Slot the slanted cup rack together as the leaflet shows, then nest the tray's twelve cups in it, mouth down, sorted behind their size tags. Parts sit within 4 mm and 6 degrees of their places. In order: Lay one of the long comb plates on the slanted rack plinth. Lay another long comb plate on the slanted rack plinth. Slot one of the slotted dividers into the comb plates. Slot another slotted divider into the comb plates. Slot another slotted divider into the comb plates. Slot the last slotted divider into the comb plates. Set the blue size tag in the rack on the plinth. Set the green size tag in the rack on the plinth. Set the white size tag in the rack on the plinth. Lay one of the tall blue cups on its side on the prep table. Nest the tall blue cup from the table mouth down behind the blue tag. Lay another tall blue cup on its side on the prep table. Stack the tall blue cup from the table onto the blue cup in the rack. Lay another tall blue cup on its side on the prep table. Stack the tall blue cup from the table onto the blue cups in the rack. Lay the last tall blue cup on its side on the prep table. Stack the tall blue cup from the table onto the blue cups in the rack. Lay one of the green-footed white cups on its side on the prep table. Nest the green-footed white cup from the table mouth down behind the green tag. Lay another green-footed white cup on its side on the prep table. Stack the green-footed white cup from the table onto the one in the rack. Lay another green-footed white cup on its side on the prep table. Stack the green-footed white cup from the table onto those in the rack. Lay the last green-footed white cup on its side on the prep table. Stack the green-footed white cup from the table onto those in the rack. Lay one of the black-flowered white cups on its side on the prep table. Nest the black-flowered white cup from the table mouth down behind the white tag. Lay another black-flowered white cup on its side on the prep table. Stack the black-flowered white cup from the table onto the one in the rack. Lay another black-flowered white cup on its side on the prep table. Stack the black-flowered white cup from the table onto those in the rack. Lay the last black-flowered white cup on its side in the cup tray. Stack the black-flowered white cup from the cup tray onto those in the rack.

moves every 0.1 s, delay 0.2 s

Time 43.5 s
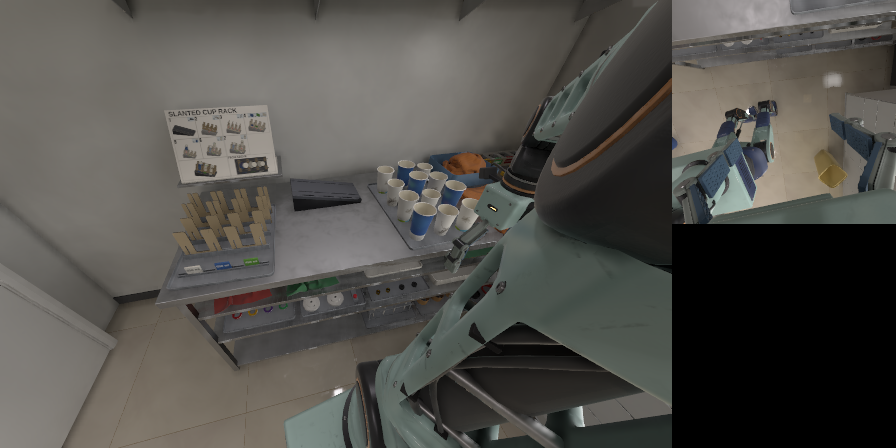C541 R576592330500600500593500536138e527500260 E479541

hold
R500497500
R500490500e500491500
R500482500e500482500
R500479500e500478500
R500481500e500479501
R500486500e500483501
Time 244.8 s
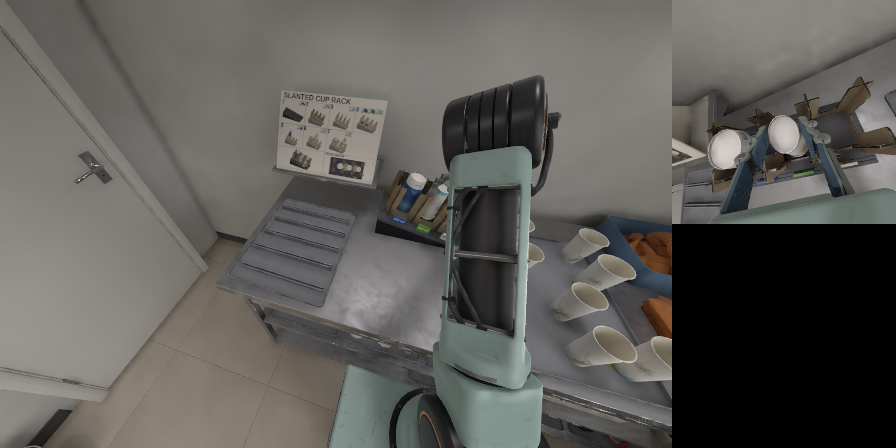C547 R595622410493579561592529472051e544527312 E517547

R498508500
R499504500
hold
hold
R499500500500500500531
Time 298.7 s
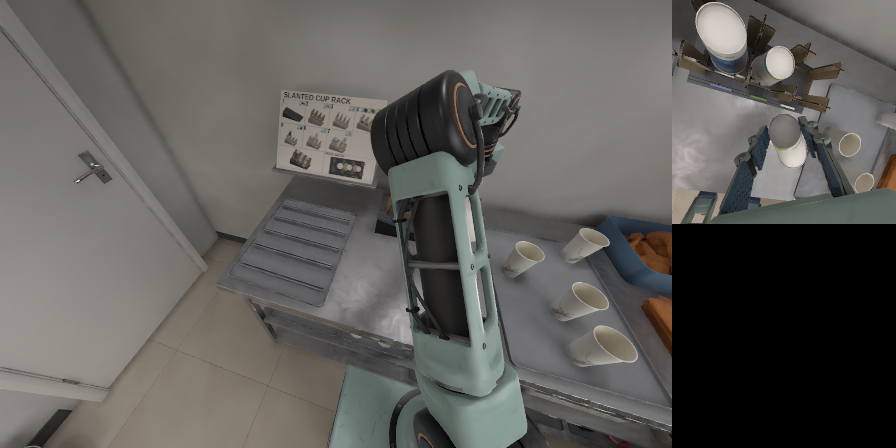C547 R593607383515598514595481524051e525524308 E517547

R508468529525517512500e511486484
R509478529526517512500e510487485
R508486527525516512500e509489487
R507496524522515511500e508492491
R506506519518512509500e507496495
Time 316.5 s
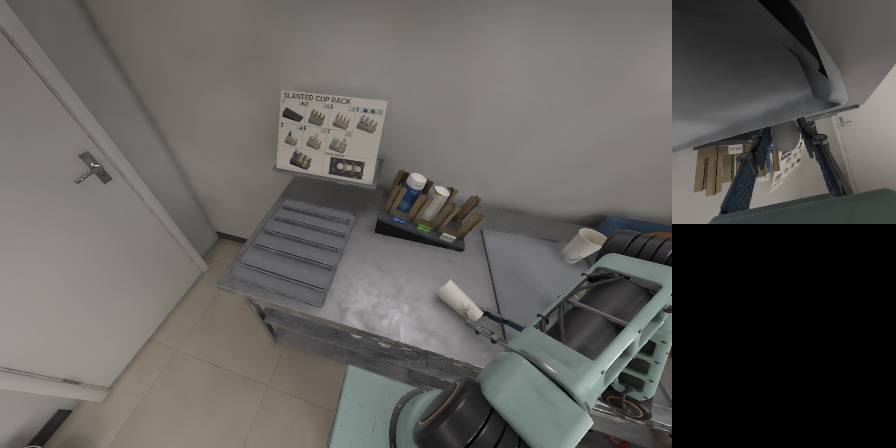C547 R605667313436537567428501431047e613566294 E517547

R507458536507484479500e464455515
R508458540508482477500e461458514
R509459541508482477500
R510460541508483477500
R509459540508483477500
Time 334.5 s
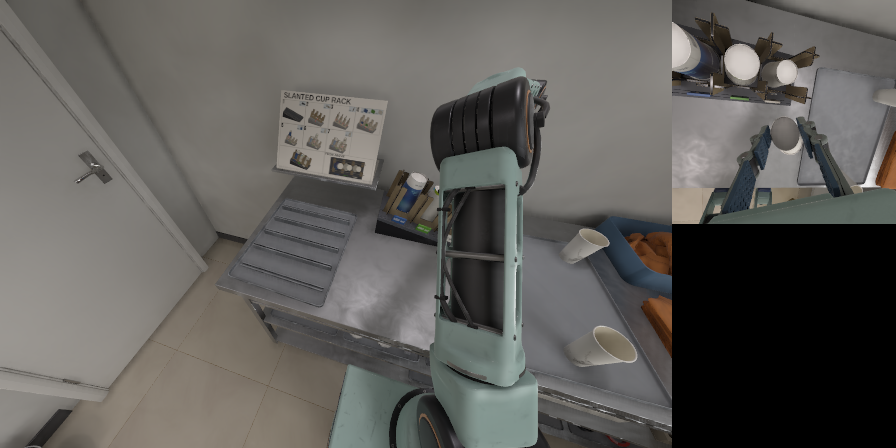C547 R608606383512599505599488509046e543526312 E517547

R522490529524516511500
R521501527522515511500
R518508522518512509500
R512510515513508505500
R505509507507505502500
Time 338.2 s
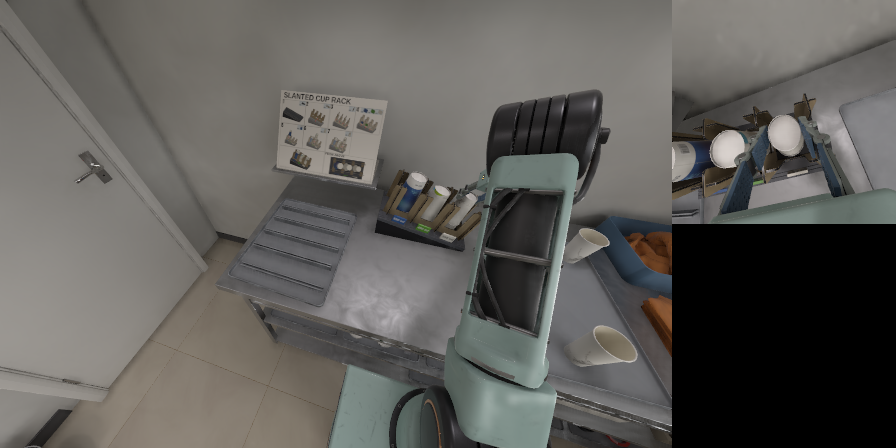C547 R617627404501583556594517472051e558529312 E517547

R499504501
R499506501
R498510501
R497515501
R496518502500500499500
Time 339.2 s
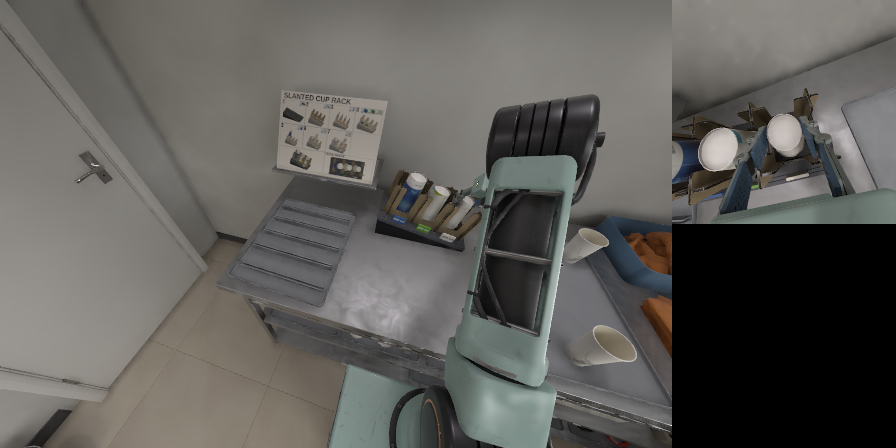C547 R616632404503582557595516472054e559530313 E517547

hold
hold
hold
hold
hold
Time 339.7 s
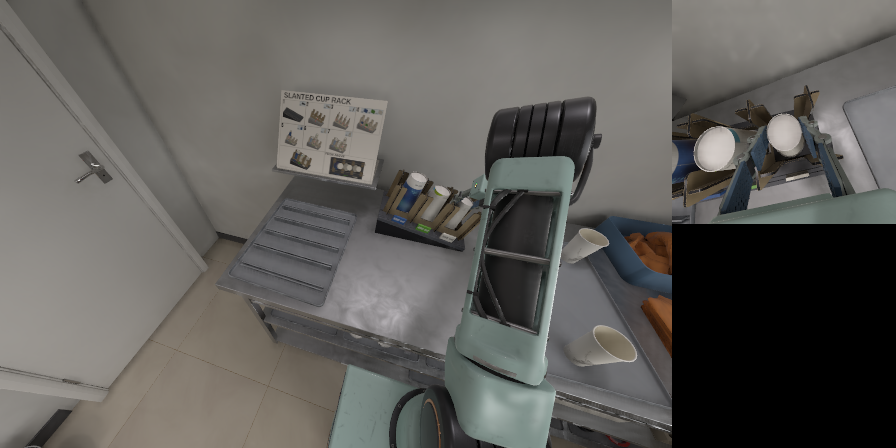C547 R616634404502583556595516472053e559531314 E517547

R499505502500500500500
R499505502500500500524
hold
hold
hold
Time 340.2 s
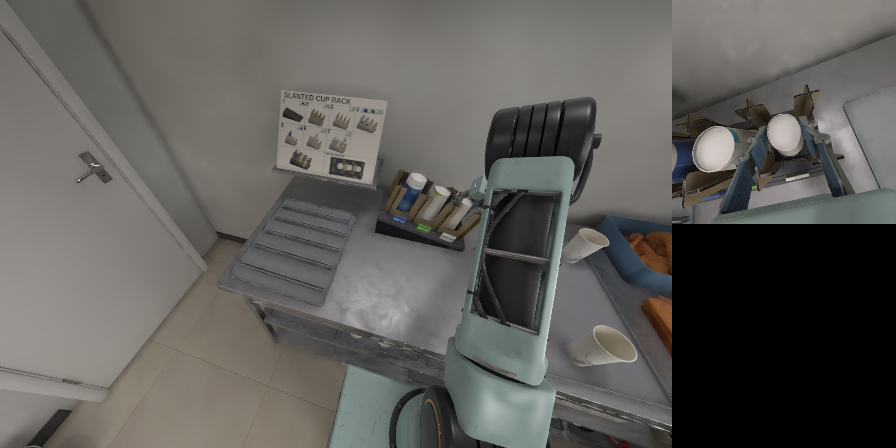C547 R615635404502583556595516472054e559531314 E517547

R501498499
hold
R501498500
R502493499
R503486498
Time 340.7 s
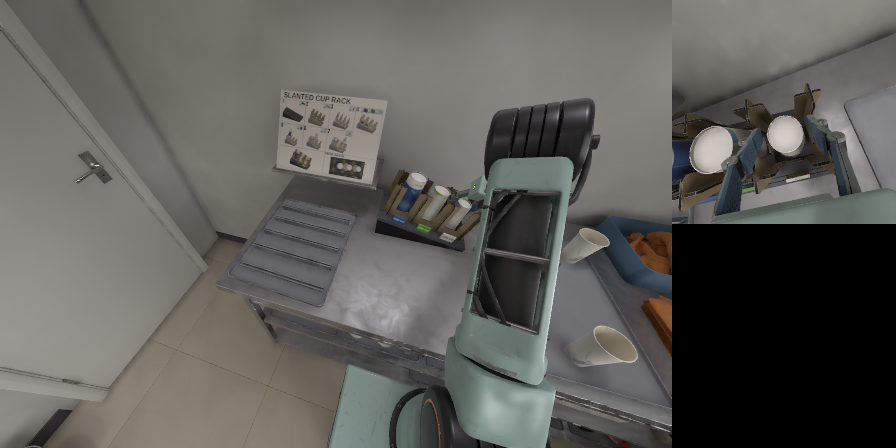C547 R615635404502583556595516472076e559531314 E517547

R504476497
R506469496499499500500e493491494
R511470487495497498500
R514479476490494497500
R520489463484491495500
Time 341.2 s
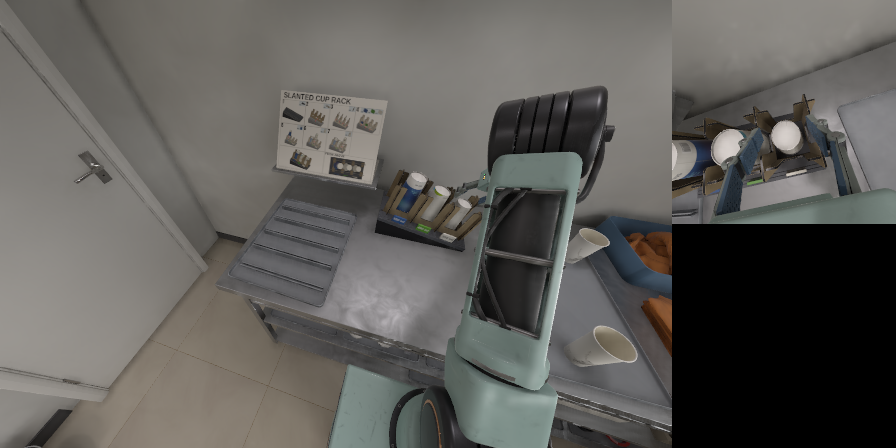C547 R618624402502583555595516473076e557528311 E517547

R524497452479488493500
R525503446476486492500
R526505444475485492500
R527505444475485492500e503512510
R527505444475486492500
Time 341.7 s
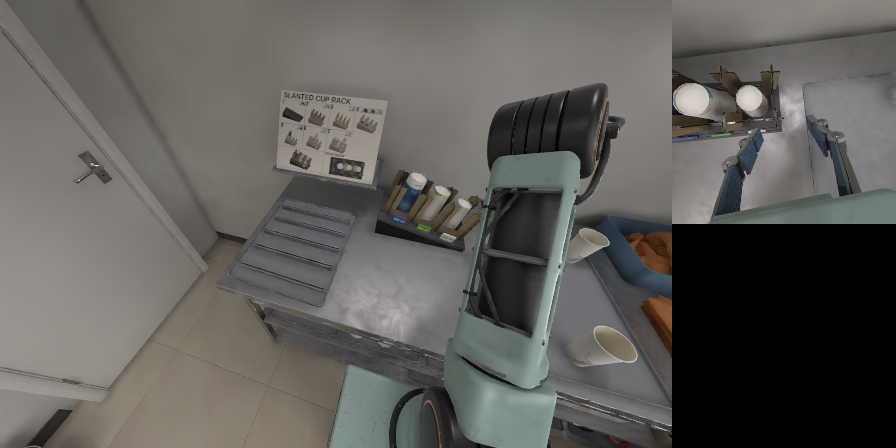C547 R629620379505597525600497491076e558528311 E517547

R526504444475485492500
R526504444475485492500
R526504444475485492500
R526504445475486491500e491513512
R526504445475485491500e488514513
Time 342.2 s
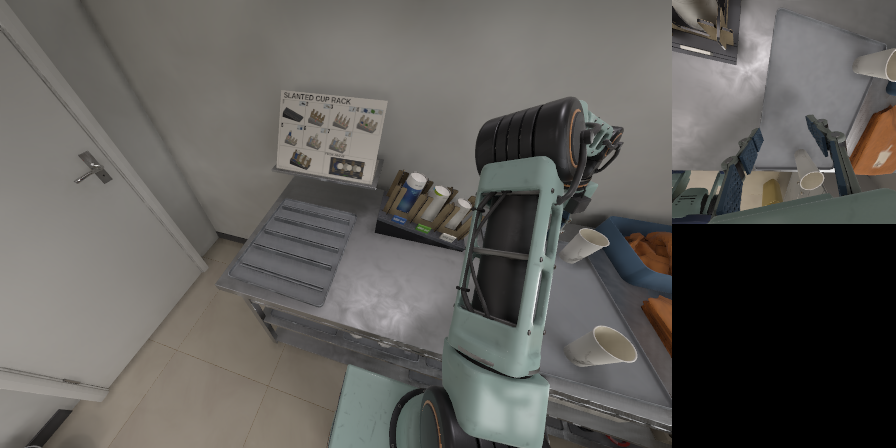C547 R644622349519597484596485522076e559532315 E517547

R526504444475485492500e488514513
R527503444475485492500
R526503445475485491500
R525503447475485491500
R523503452477487492500
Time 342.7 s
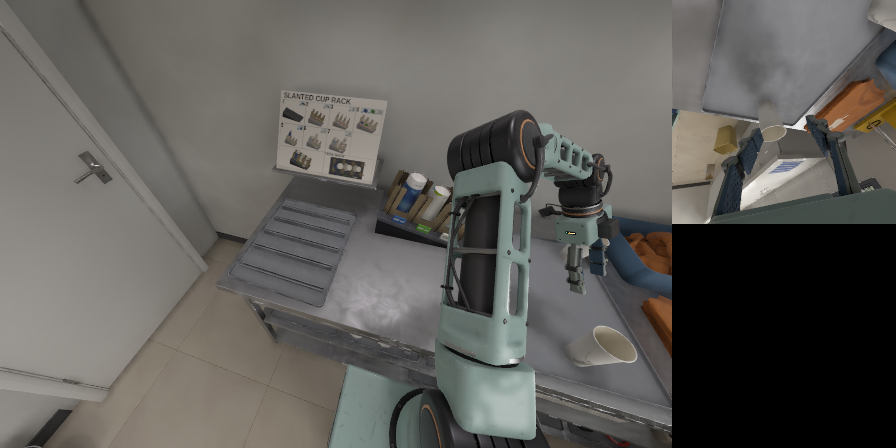C547 R658624319541578452584488554076e554538320 E517547

R518502463483490494500
R511502477489493496500
R505501489494497498500
hold
hold
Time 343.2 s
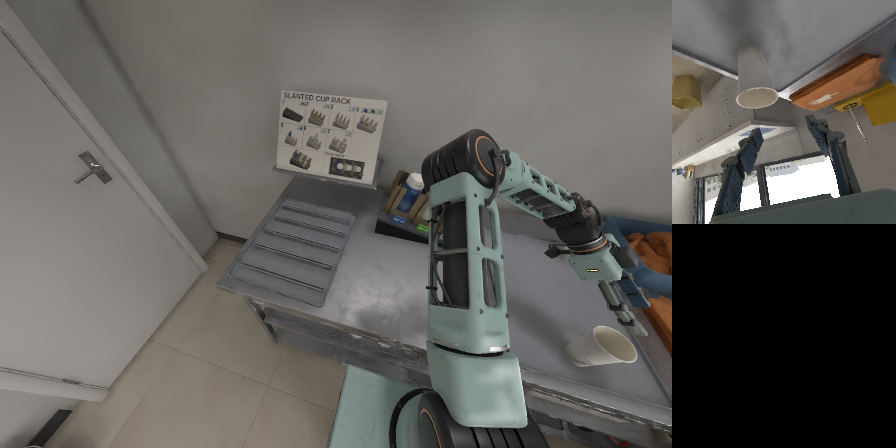C547 R668624300559555441571499570076e549548326 E517547

hold
R501505499500499500460
R502510499500499500460
R502517498500500500460
R503522498500500500460e504517507
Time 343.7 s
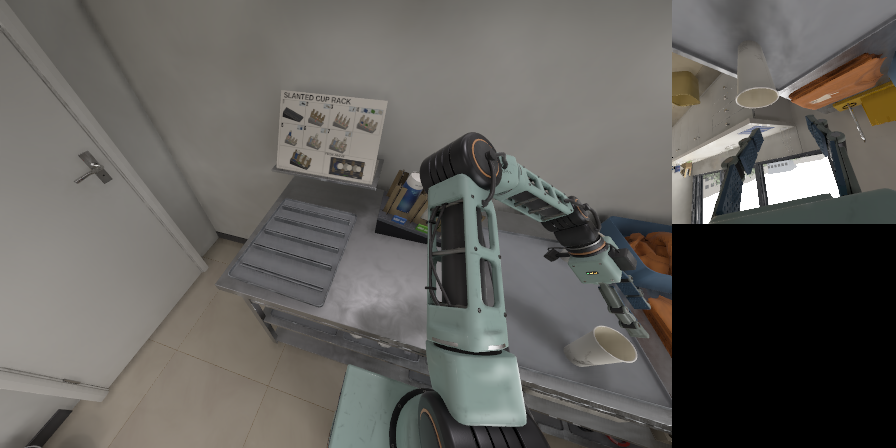C547 R668626299559555441571500571074e549549327 E517547

R504525497500500500469
R504524496
R504523496
R504521496
R503515497
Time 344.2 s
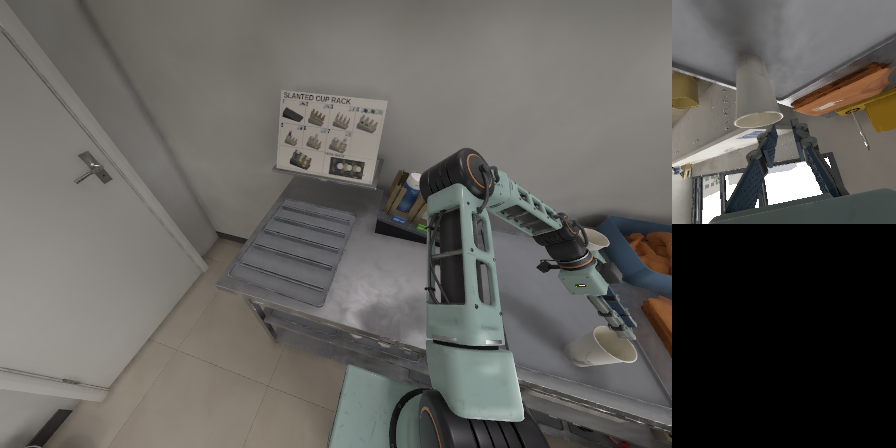C547 R670638298559554441571500570027e551557330 E517547

R502509497
R501504499
hold
hold
hold
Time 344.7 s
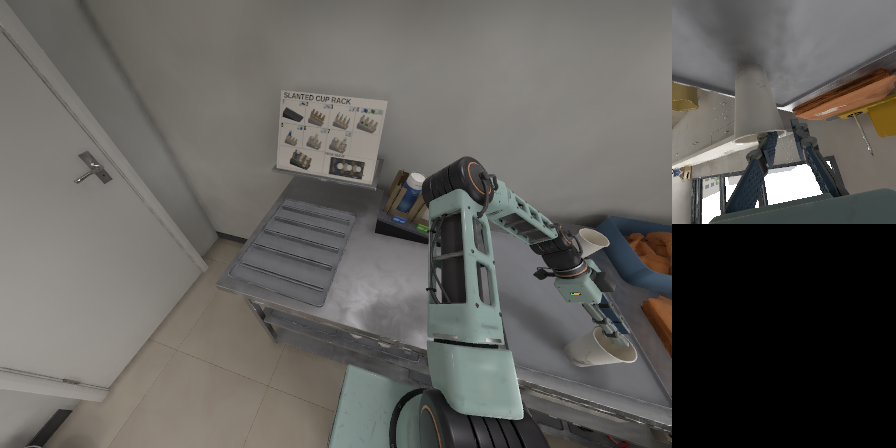C547 R672644296559554441571500570027e554562331 E517547

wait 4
R500499500500500500473
hold
R500500500
hold
hold
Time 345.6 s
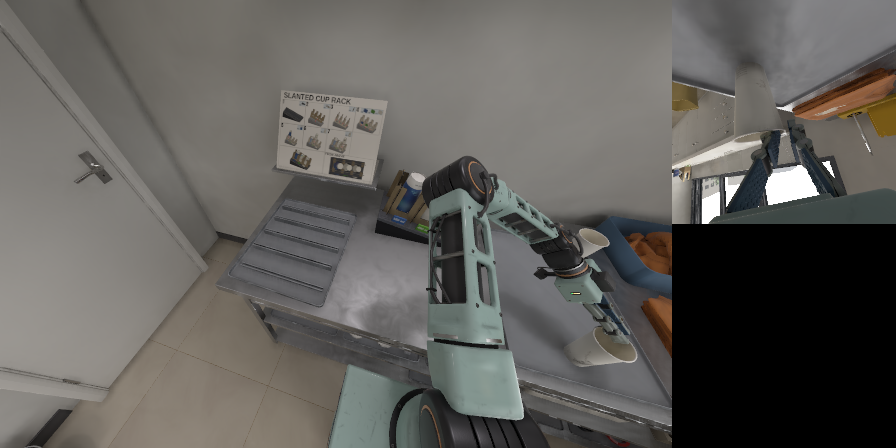C547 R671643296559555441571500571010e554561331 E517547

hold
R499497501500500501500
R496491502501499502500
R488487507505499506500
R477486515510498512500
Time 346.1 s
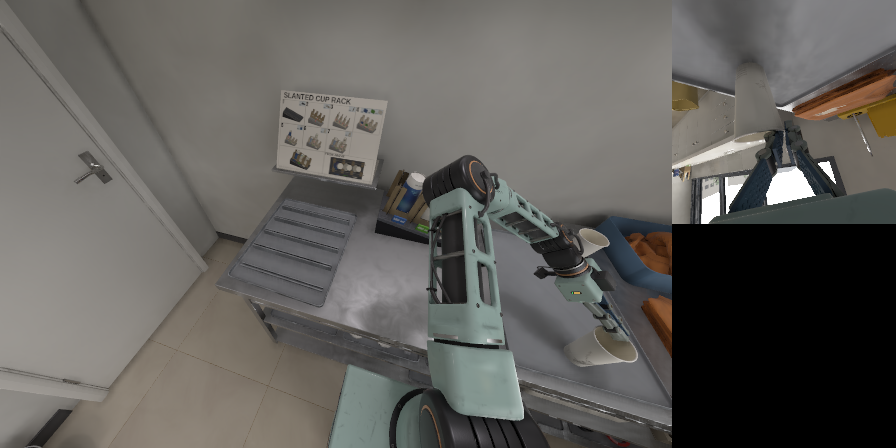C547 R671643297559555441571500571006e554561331 E517547

R467489522514497518500
R459494526518497523500e511436457
R455500530520497526500
R453505532520496527500
R452511532521496527500
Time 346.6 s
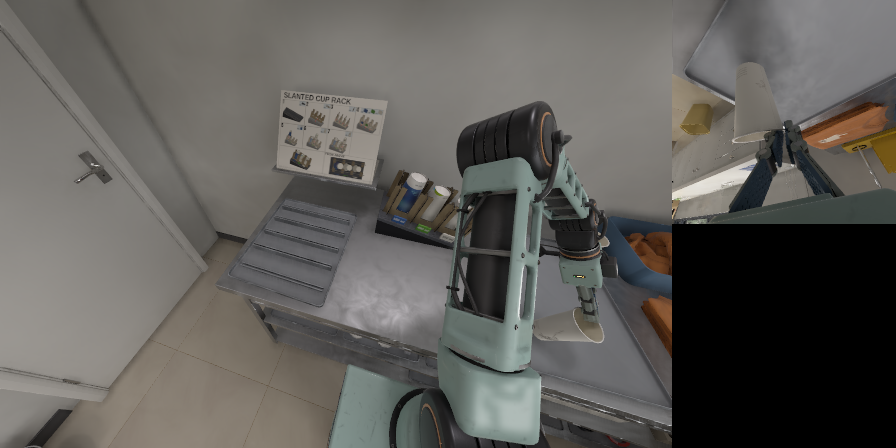C547 R655637307542582460567503575006e555535317 E517547

R452518532521496526500
R453525532521496526500e532492474
R453529533521495526500e536502481
R453531533521495526500e541509485
R456530530520496525500e543516489
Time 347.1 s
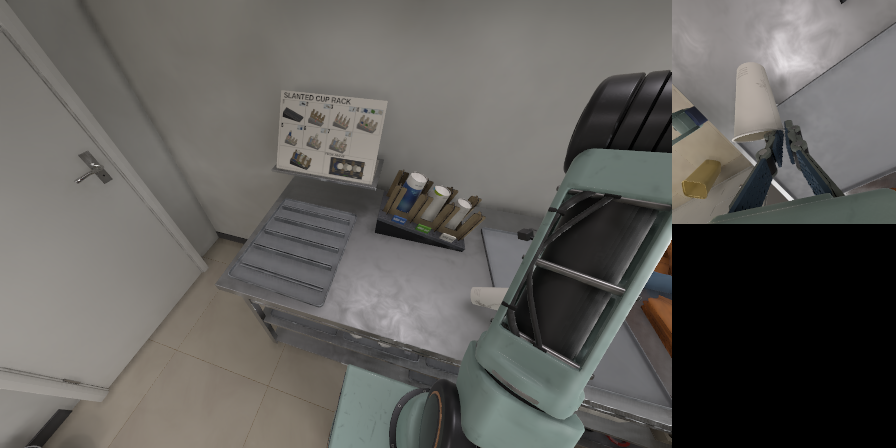C547 R629646324499600496558504581006e568519298 E517547

R464529525517497521500e541521493
R475527517513499515500e533522497
R484523510508500509500e523518500
R493516504
R499509500501500501500
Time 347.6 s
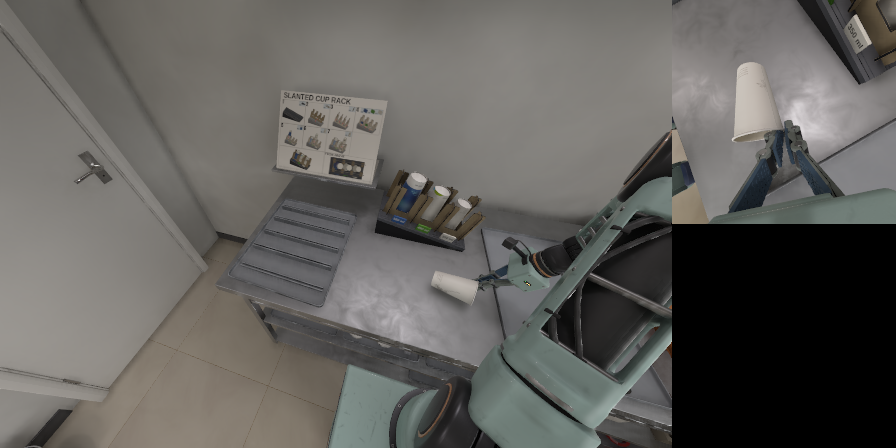C547 R610661337464591522553500585006e587528294 E517547

hold
hold
hold
R500501500500500500540
R500501500500500500540
R500501500500500500540
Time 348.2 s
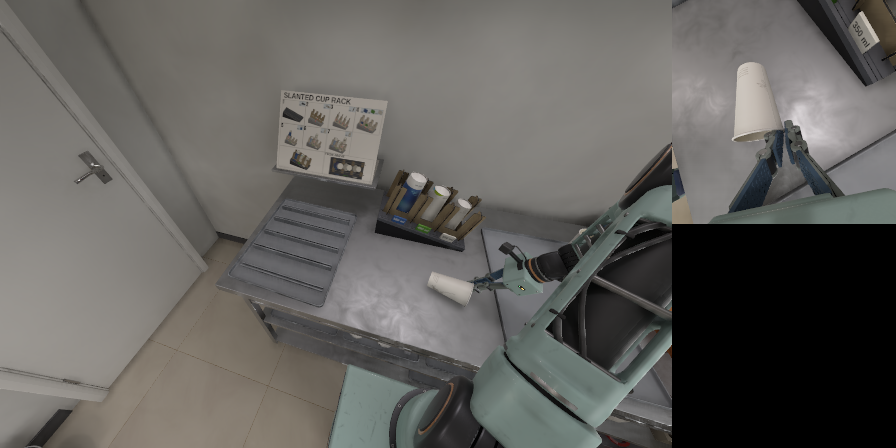C547 R610664337462589524553500585006e591531294 E517547

R500500500500500500540
R500500500500500500540
R500500500500500499540
R500500500500500499530
hold
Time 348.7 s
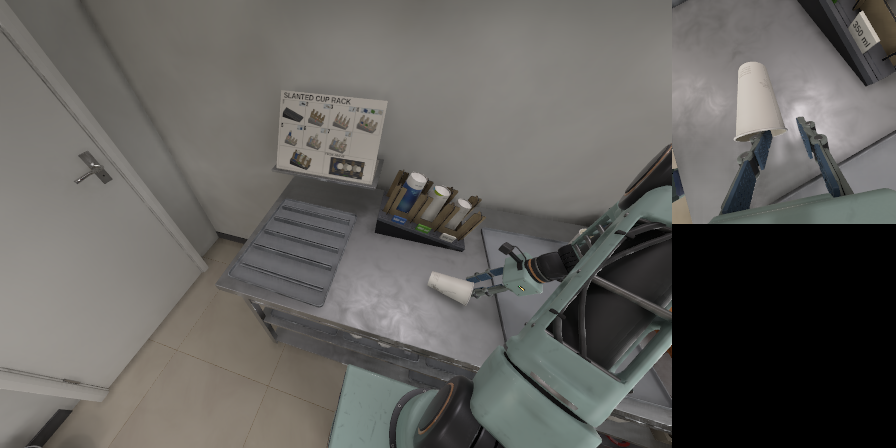C547 R610665337462589524552499585053e591531294 E517547

hold
hold
R501499500499500500500
R505497497497500497500
R510493493495500492500
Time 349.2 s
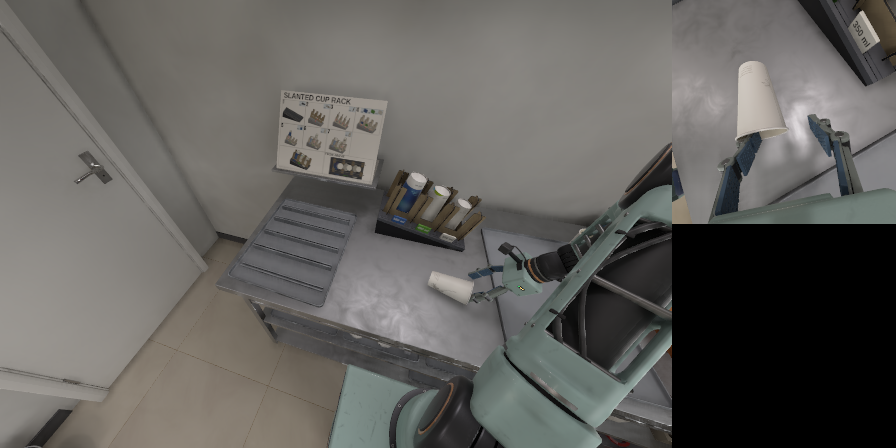C547 R610665337463590524552499585083e591531294 E517547

R511484488491500485500
R508475485487500480500
R496468488486501478500
R483466491486501479500
R472477499487500481500
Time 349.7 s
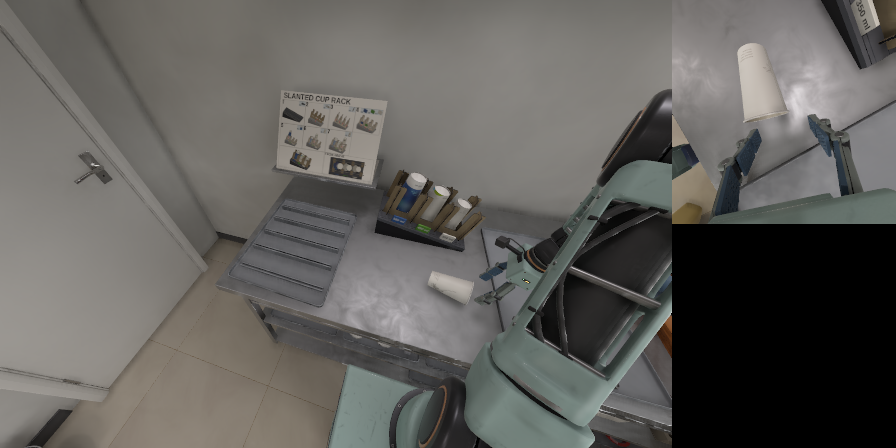C547 R614656332485598509553500585083e578523295 E517547

R465491507487500482500
R463504513486500481500e441508522
R463510517485500479500e439521530
R465515520484500476500
R467516522484500474500
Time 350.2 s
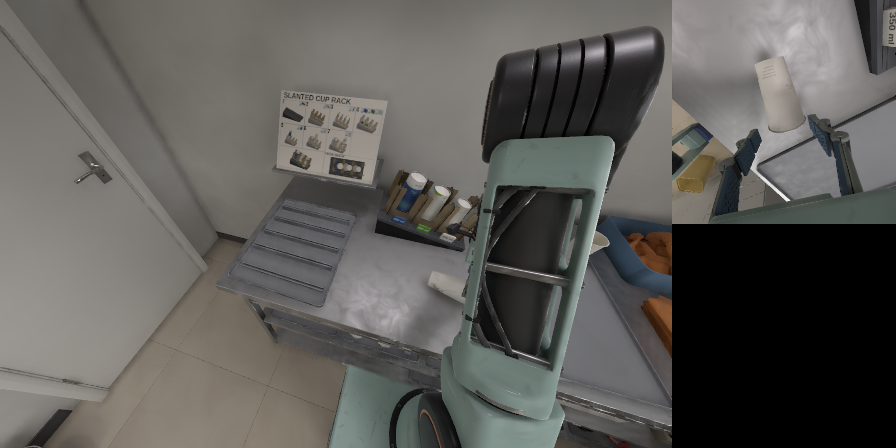C547 R597650334521597486553500585083e544515300 E517547

R470518520484500474500
R474521517485500475500
R480525512486500478500
R486528508488500481500
R493523505492500486500
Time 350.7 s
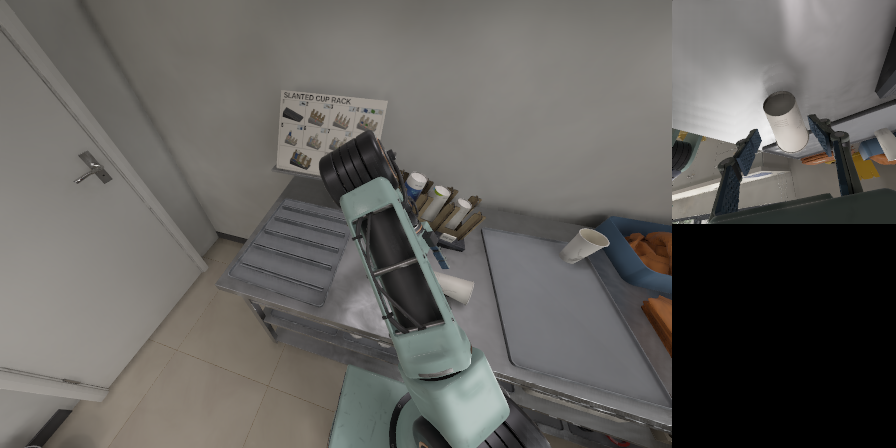C547 R581660344560570461554500584083e507544318 E517547

R496516503495500491500
R498508501497500496500
hold
hold
hold
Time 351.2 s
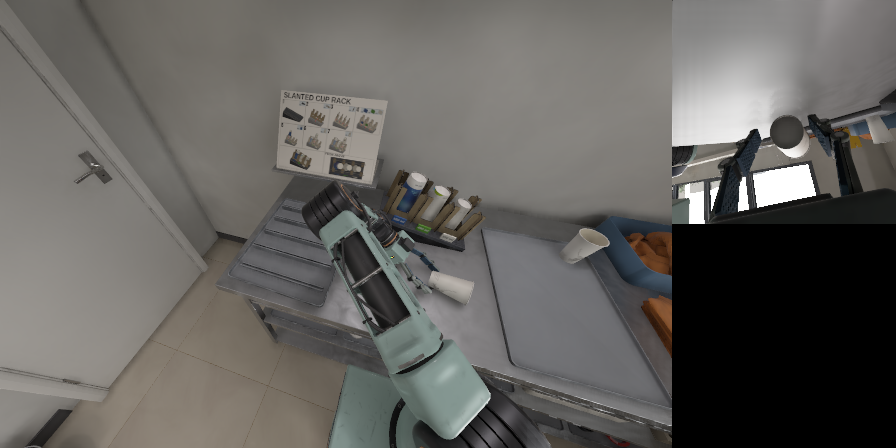C547 R578669346572552453554500584083e498570324 E517547

R500500500501500500462
hold
hold
hold
hold
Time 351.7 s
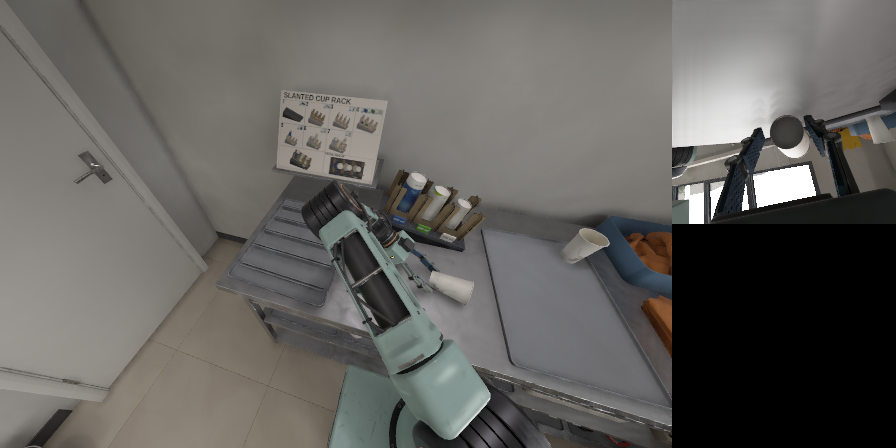C547 R578669346572552454554500584064e498569324 E517547

hold
hold
hold
R501497501
R502490502501501501500
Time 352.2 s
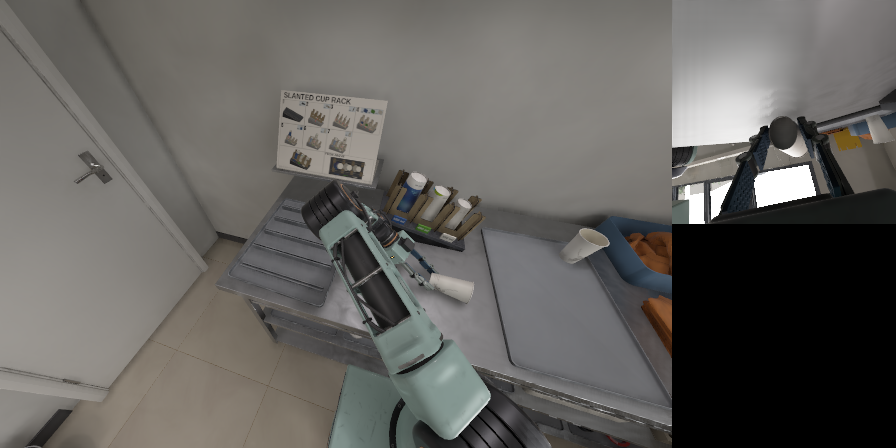C547 R578669346572552454554500584048e498569324 E517547

R505479506505504503500
R511468513511508506500e516465497
R517460518517512508500
R521456523521515510500
R523454526523516511500
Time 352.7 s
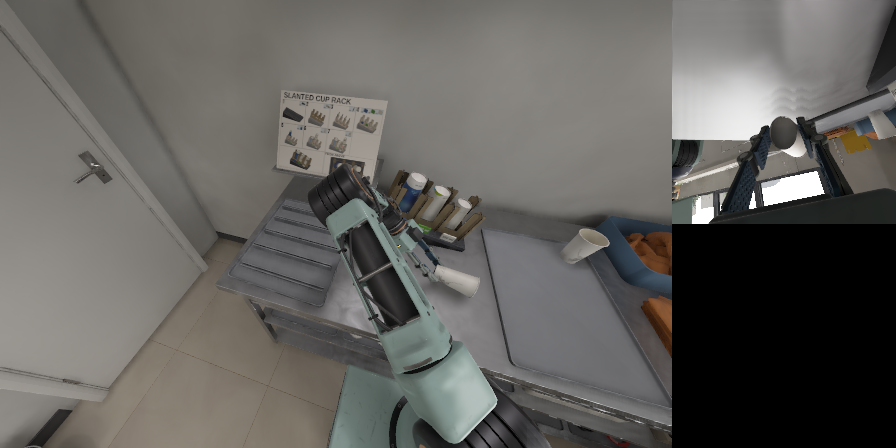C547 R581658350564562455561494579046e502560323 E517547

R523455528524517511500
R523456528524517511500
R523455528524516511500
R523455527524516511500e535470481
R523455528525517511500e533475481
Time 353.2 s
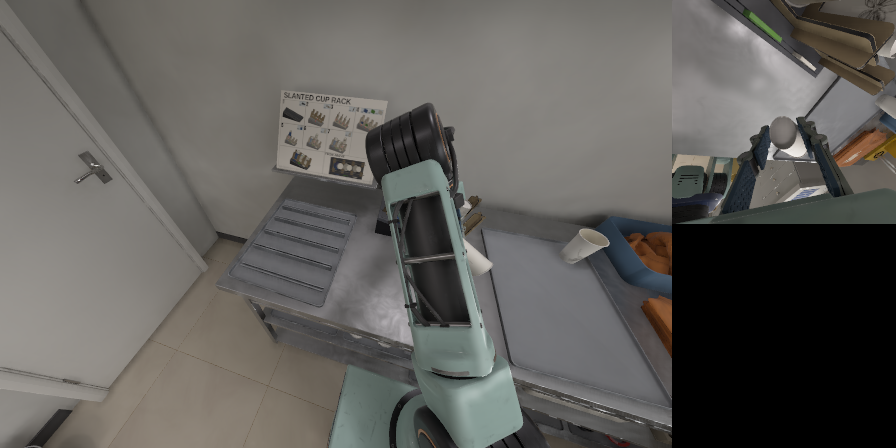C547 R593633365537589473584480550046e523535317 E517547

R523455528525516512500e532478481
R523455528524516512500
R524456528524516511500
R524457529525517511500
R523463528525516511500
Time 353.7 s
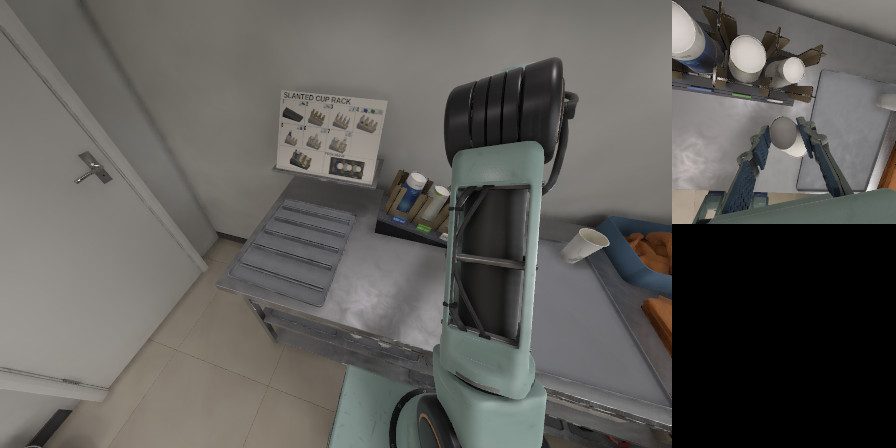C547 R605608380513599509598486513046e541522308 E517547

R523476528525516511500
R522490529524516511500
R521502527523515511500
R519508523520513509500
R513510515514509506500
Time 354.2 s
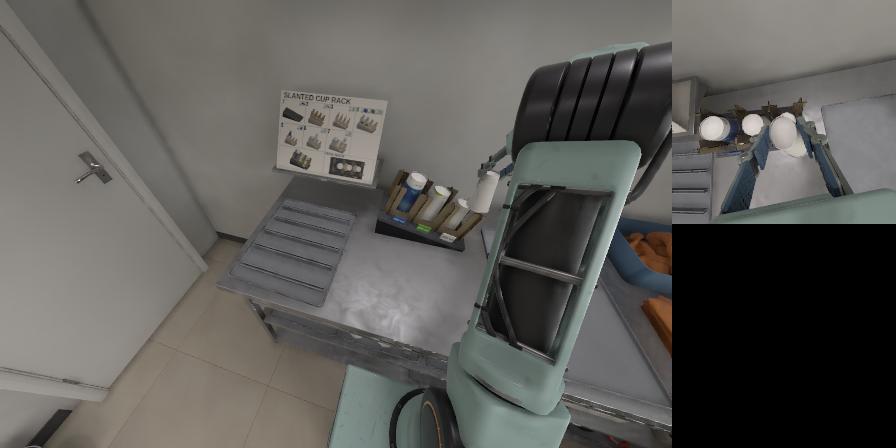C547 R618594396502587549598509481046e554518301 E517547

R506509508508505503500
R501506503
hold
R500501500
hold
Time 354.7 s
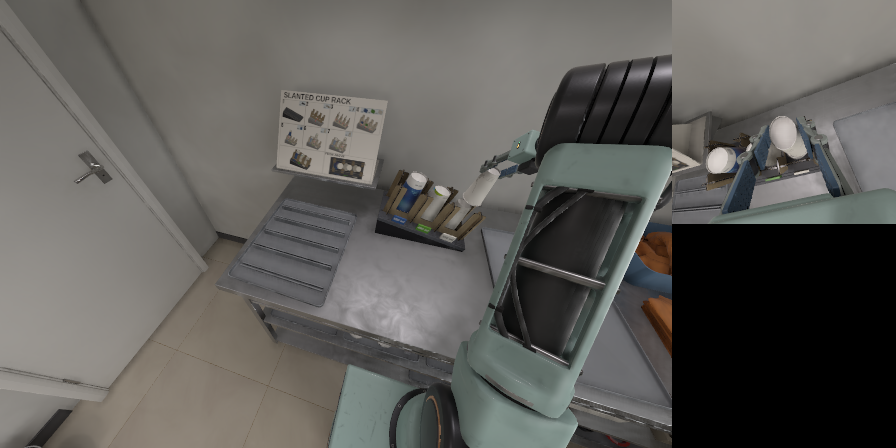C547 R623597401502577564594521472046e560518299 E517547

R500501500500500500500
R499502500501500502500
R499505500502500504500
R498512500502500505500
R497520500502500505500e505506506
R495529501e504508508
R493534502500500502500
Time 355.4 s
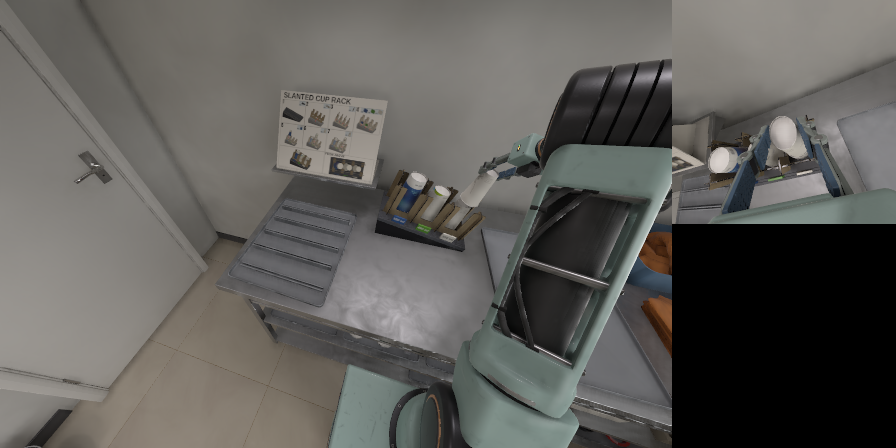C547 R623600401498576565592526472046e562519300 E517547

R493533502
R494529502
R495525501
R496522501
R495522501
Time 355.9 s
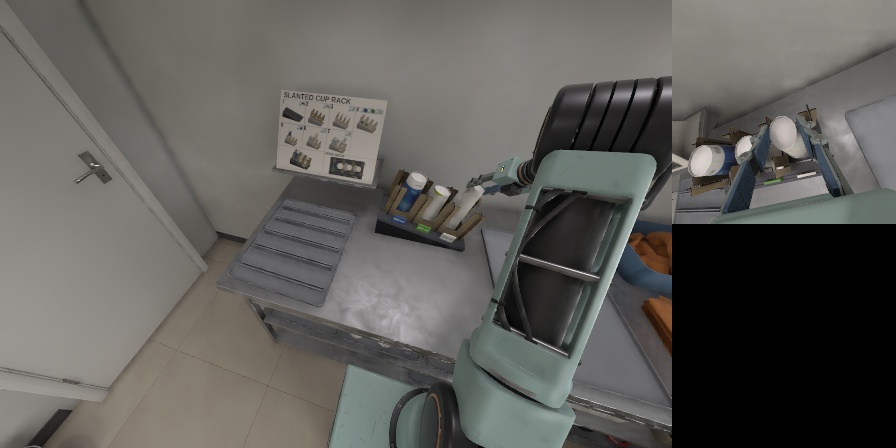C547 R620616402495575566591530473046e565523304 E517547

R495522502
R496518501
R497513501
R498509501499500500493
R498507501500500500504
